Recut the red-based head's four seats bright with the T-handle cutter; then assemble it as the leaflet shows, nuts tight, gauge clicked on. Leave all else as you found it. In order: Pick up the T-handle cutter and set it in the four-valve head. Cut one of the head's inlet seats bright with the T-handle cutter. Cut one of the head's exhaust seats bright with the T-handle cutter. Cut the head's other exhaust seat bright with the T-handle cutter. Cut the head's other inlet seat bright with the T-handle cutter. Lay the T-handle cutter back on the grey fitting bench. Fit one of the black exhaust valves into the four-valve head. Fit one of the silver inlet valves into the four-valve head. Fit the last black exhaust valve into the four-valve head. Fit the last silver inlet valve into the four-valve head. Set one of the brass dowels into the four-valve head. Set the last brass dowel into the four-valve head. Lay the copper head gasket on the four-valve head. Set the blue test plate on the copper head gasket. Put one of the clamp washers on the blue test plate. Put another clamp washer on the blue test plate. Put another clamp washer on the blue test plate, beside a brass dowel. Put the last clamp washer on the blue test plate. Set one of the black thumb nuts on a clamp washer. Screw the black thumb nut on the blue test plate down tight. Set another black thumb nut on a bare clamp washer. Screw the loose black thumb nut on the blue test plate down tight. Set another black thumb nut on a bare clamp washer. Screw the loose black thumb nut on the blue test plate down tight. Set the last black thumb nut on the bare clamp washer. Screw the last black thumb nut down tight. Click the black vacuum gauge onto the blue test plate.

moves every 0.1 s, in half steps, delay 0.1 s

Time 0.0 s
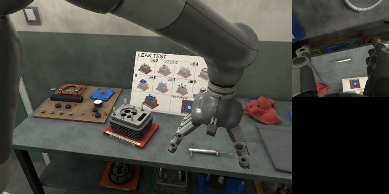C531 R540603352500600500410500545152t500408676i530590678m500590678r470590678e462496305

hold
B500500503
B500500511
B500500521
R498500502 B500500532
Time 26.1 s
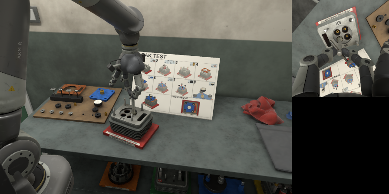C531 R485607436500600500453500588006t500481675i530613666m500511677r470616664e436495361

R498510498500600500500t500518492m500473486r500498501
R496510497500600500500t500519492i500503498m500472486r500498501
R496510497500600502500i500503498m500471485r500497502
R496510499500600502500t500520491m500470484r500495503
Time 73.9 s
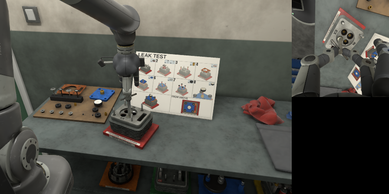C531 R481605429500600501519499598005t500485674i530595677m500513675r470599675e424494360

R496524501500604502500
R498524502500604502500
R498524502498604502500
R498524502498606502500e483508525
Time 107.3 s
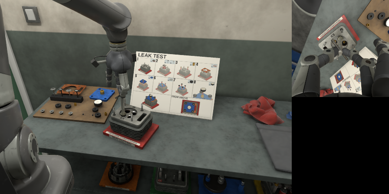C531 R474604433500600500447500585005t500484674i530595677m500513676r470599675e419494361

R500500500500400500500
R500500498498400500500
R500502500498402500500e502500500
R500508500500436500500
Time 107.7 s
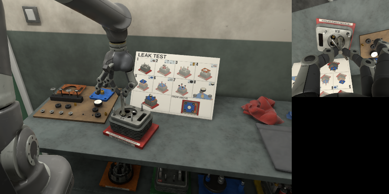C531 R474604433500600500403500525005t500484674i530595677m500513676r470599675e421494360

R500518500
R500518500500530500500
R500522500498576500500
R500524500498598500500
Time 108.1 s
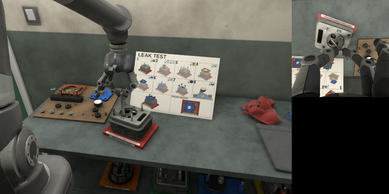C531 R474605433500600501408500540005t500485674i530595677m500513675r470599675e421494361

R498524500498604500500e483506521
R498524500498606500500e479508524
R500524500498608500500e479510524
R498524500498608502500e479510524
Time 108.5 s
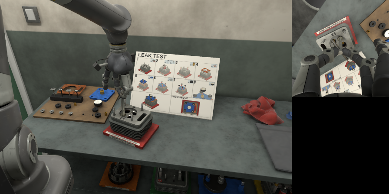C531 R474605433501600501463500593005t500485674i530595677m500513675r470599675e417495363

R498524500500608502500e476510528
R498524500498610500500e471512531
R498524500498612500500e468514536
R498524502498614502500e463518539
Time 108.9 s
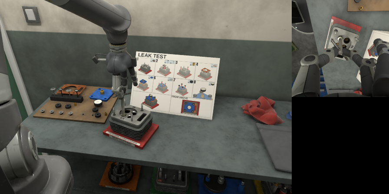C531 R474605433501600500532500595005t500485674i530595677m500513675r470599675e414496366

R498524500500616502500e456524546
R498524500500618500500e448530553
R498524502498620500500e443538560
R498524500498620502500e441546565
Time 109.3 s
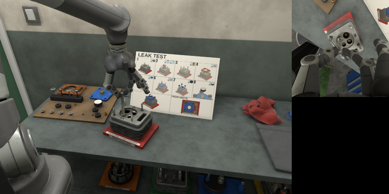C531 R474605433501600500596499527005t500485674i530595677m500513675r470599675e402501376

R500524500500620502500e439554569
R500524500500620500500e440562573
R498524500500620500500e442570574
R500524502500622502500e448578575
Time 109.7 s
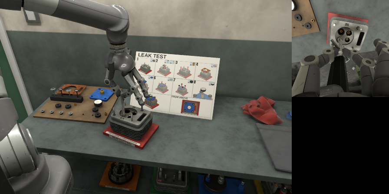C531 R474605433501600500587500451005t500485674i530595677m500513675r470599675e392509385

R500524500500620502500e456584573
R500524500500620502500e463590570
R500524500500620502500
R500524500500618502500
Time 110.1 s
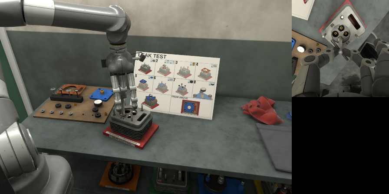C531 R474605433500600501506501400005t500485674i530595677m500513675r470599675e380530402

R500524500498586502500
R500524500498538500500
hold
hold
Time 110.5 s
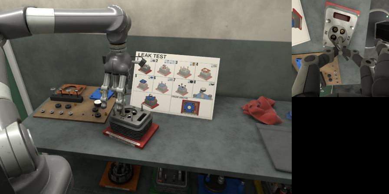C531 R474605433501600500469500405005t500485674i530595677m500513675r470599675e378538407

R500508500
R500492500500494502500
R500490500500454502500
R500492500500410500500
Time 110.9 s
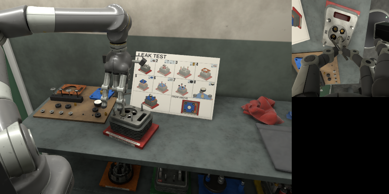C531 R474604433500600499484499401005t500484674i530595677m500513676r470599675e380533405

R500496500502388500500
R500498500502384500500
R500500500500384500500
R498498500500386500500
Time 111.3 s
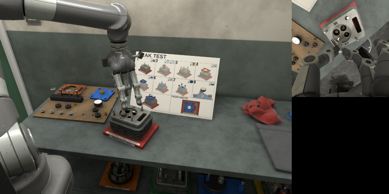C531 R474604432500600499557500418005t500484674i530595677m500513676r470599675e385519394

R500498502502386500500e548436436
R500498500502384500500
R500500500500384500500
R500500500500386500500
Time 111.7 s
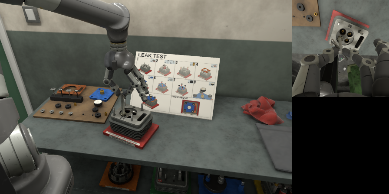C531 R474604433500600499600500504005t500484674i530595677m500513676r470599675e400502377

R500498500500386500500e556466448
R498498500500384502500
R498498500500386502500e544482466
R500498500500390502500
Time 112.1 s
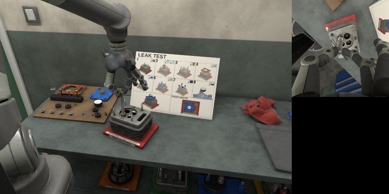C531 R474604433500600499569500573005t500484674i530595677m500513676r470599675e409497369

R498500500500394500500
R500500500500396500500
R500500500500396502500
R500498500500398502500e514498493
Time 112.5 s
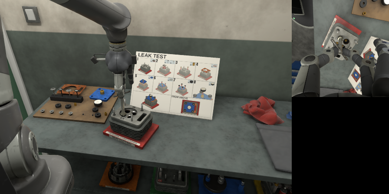C531 R474604433500600500493500600005t500484674i530595677m500513676r470599675e416495363

R500498500500400500500
R500500500500400500500
R500500500498400500500
R500500500498400500500
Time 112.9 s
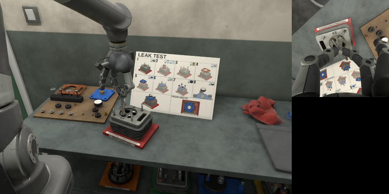C531 R474604433500600500419500559005t500484674i530595677m500513676r470599675e420494361

R500502500500402500500
R500510500500434500500
R500518500
R500518500500530500500
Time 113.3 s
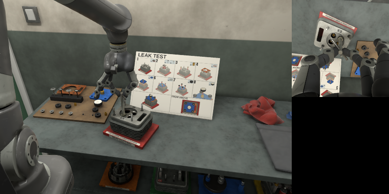C531 R474605433500600500401500514005t500484674i530595677m500513676r470599675e421494361

R500522500500576500500e486506519
R500524500498598500500e481508523
R498524500498604500500e481508523
R498524500498606500500
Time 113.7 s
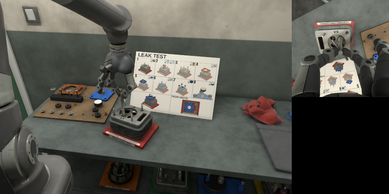C531 R474605433500600501429500571005t500485674i530595677m500513675r470599675e419494363

R498524500498608500500
R498524500498610502500
R498524500498612502500e471512531
R498524500498614500500e464516535
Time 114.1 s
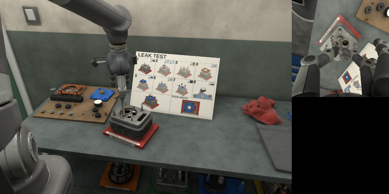C531 R474605433500600500492500600005t500485674i530595677m500513675r470599675e416495365

R498524500498616500500e459518538
R498524500500618502500e456522544
R498524500500620502500e451528551
R498524502498622502500e443536558
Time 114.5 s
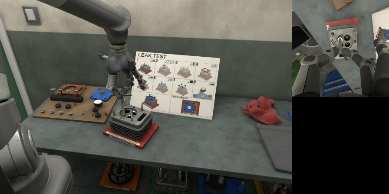C531 R474605433500600501578500562005t500485674i530595677m500513675r470599675e406499372

R498524502498622500500e439544565
R500524500498620500500e437552568
R498524500500620502500e438560571
R498524500500620502500e442568574
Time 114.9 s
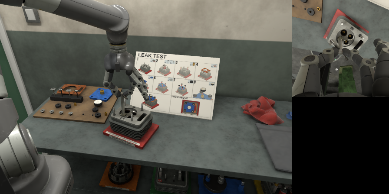C531 R474605433500600500598500478005t500485674i530595677m500513675r470599675e393508385

R500524500500620502500e448576575
R500524502498620500500
R500524500498620500500
R500524500500620502500
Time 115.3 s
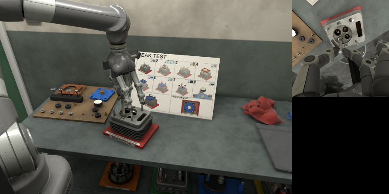C531 R474605433501600500554499416005t500485674i530595677m500513675r470599675e384520395

R500524500502622502500
R500524500500616500500
R498524500498576500500
R500524500500530502500
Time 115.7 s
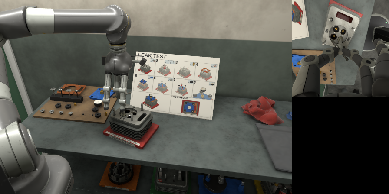C531 R474605433501600500474500403005t500485674i530595677m500513675r470599675e378538407

hold
hold
R500506500
R500488500498494500500
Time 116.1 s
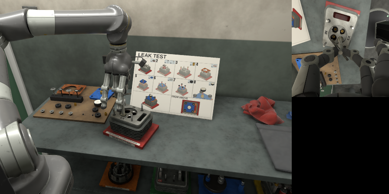C531 R474605433500600500469500405005t500485674i530595677m500513676r470599675e379539409

R500468500500454500500
R498452500502410500500
R500450498502388500500
R500456502500384500500
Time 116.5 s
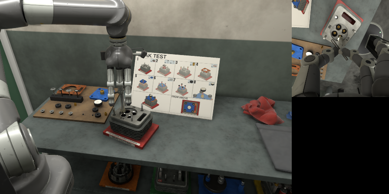C531 R474597432500600500526500404005t500484674i530595677m500513676r470599675e382523397

R500464502500384500500e539414420
R500468500500384500500e545424420
R500474500500384500500e554430417
R500480500500386500500e560438419
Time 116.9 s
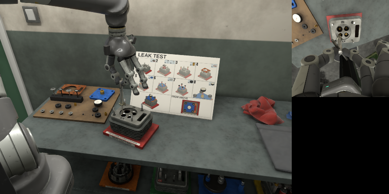C531 R474591433500600499587500450005t500484674i530595677m500513676r470599675e390509384

R500484500500386500500e565448424
R500488500502386500500e565458432
R502492502502384500500e562470446
R503498507500386500500e553482462
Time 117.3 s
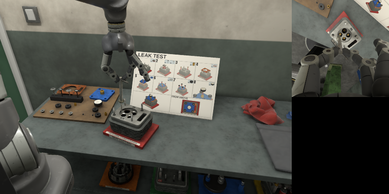C531 R474587433500600500589500546005t500484674i530595677m500513676r470599675e407495364

R506500511500392500500
R507498514500398498500
R507498514502400498500
R507500514502402498500
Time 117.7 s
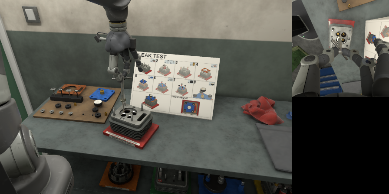C531 R475587435501600501537499593005t500484674i530595677m500513676r470599675e413494361

R507500516502404498500
R507500516502406500500e508502512
R508500512502408500500e507502514
R504500509502406500500
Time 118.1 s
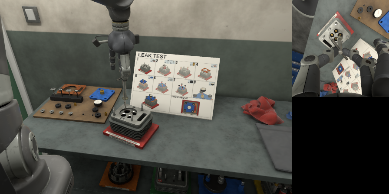C531 R477587439500600503465497594005t500484674i530595677m500513676r470599675e417494362

R503498507500404500500
R503498505500404500500
R502500502500404500500
R500500500500410500500
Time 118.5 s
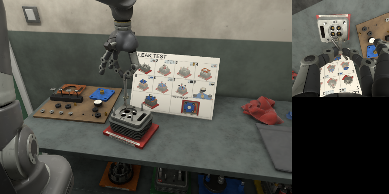C531 R478588440497600502407497538005t500484674i530595677m500513676r470599675e421494363

R500498498500446500500
R500498500500482500500
hold
R500500500
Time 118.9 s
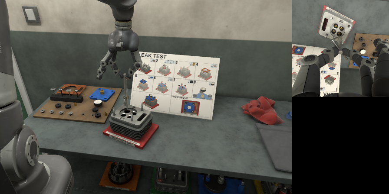C531 R478587440497600501401497514005t500484674i530595677m500513676r470599675e421494363

R500502500
R500510498
R499518496502500502500
R499522496
R500520498
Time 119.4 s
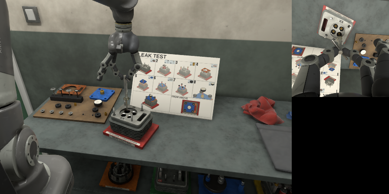C531 R478590439496600501401496514005t500484674i530595677m500513676r470599675e422495364

R500516500
R500514500
R500512500
R500510500
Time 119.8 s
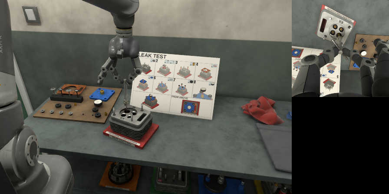C531 R478594439496600501401496514005t500484674i530595677m500513676r470599675e422495365

hold
hold
hold
R500512500498498498500
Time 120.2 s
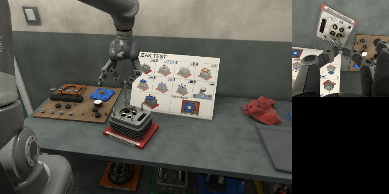C531 R478595439496600501401496514005t500484674i530595677m500513676r470599675e422495365

R500524500e491504512
R498528502499500496500
R498526500
R500526498499500496500
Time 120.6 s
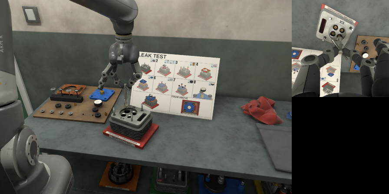C531 R477600440498600501401498513005t500484674i530595677m500513676r470599675e420496368

R500528500
R500526502
R500524500500508498500
R500520500500544498500
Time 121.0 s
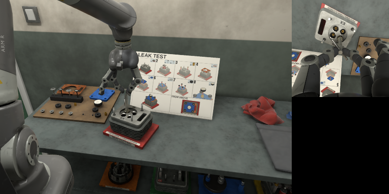C531 R478605439500600500401500514005t500485674i530595677m500513676r470599675e420497370

R498524500500584500500e479510522
R500524500498604500500
R498524502498608500500
R498524500498610502500
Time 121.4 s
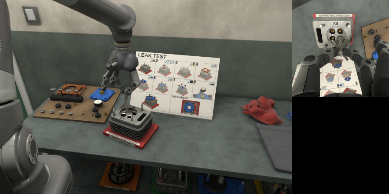C531 R478606439500600501421500561005t500485674i530595677m500513675r470599675e417498372

R498524500498612502500e464522537
R498524502498614502500e456526544
R498524502498616500500e453530547
R498524502498618502500e451534551
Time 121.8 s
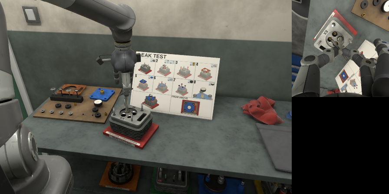C531 R478606439500600501492499600005t500485674i530595677m500513675r470599675e410501377

R498524502500620502500e448542554
R498524500500620502500e447550558
R498524502498620502500e446558564
R498524502498618502500e449566567
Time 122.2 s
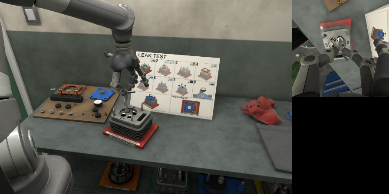C531 R478606439500600501573499569005t500485674i530595677m500513675r470599675e399508387

R498524502498618502500
R498524502500620502500
R498524502500620502500
R498524500500618502500e468590565
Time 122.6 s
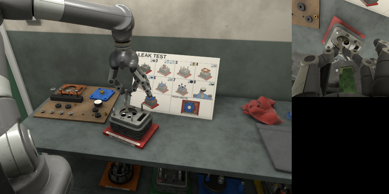C531 R478606439501600501597500476005t500485674i530595677m500513675r470599675e387525402

R500524502500618502500
R500524502500618502500
R498524500499620504500
R498524500499620504500e496600550
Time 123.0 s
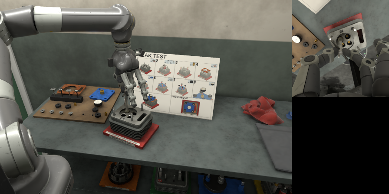C531 R478606439501600501543500410005t500485674i530595677m500513675r470599675e383543413

R500524502500618502500
R500524502500592502500
R500524500500546502500
hold
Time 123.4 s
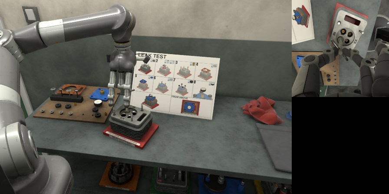C531 R478606439501600501471501404005t500485674i530595677m500513675r470599675e383556419

hold
R500508500
R500492500500494502500
R498492502500452502500
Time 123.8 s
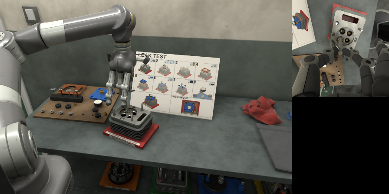C531 R478605439500600500470500405005t500484674i530595677m500513676r470599675e383555418

R498492500500408500500
R500496500500388498500
R500498500502384500500e505420456
R500498500502384500500
